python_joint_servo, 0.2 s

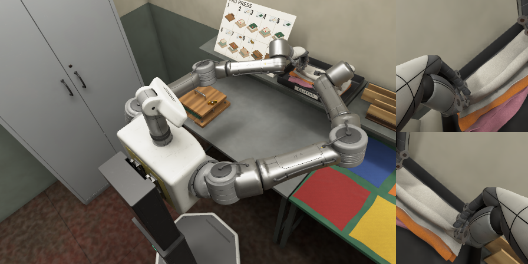R joints 85 54 -81 83 58 -46 54, 862 -220 1162, 23 4 -97, 96 16 23, 0, tips 18 46 133, 26 59 135, 8 57 135, -11 47 60. L joints 80 21 -58 67 37 -67 55, 863 -24 1159, 22 -4 -97, -96 14 -22, 0, tips 18 -47 133, 26 -60 134, 6 -57 134, -11 -46 60. Torso joints 791. Base. Camera -179 -552 2050, 37 53 -76, 71 -69 -14
right.servo_j([1.477, 0.950, -1.412, 1.452, 1.007, -0.796, 0.949])
right.gripper.move(0.000)
right.move_thumb(0.018, 0.046, 0.133)
right.move_index(0.026, 0.059, 0.135)
right.move_middle(0.008, 0.057, 0.135)
right.move_ring(-0.011, 0.047, 0.060)
left.servo_j([1.398, 0.364, -1.008, 1.172, 0.649, -1.177, 0.957])
left.gripper.move(0.000)
left.move_thumb(0.018, -0.047, 0.133)
left.move_index(0.026, -0.060, 0.134)
left.move_middle(0.006, -0.057, 0.134)
left.move_ring(-0.011, -0.046, 0.060)
torso.move(0.791)
base.move(0.000, 0.000, 0.000)

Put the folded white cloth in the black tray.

right.servo_j([1.474, 0.949, -1.414, 1.455, 1.021, -0.805, 0.944])
right.move_thumb(0.019, 0.063, 0.126)
right.move_index(0.024, 0.050, 0.132)
right.move_middle(0.006, 0.048, 0.130)
right.move_ring(-0.011, 0.046, 0.061)
left.servo_j([1.395, 0.360, -1.007, 1.168, 0.662, -1.187, 0.949])
left.move_thumb(0.019, -0.060, 0.127)
left.move_index(0.024, -0.053, 0.131)
left.move_middle(0.006, -0.050, 0.130)
left.move_ring(-0.011, -0.047, 0.060)
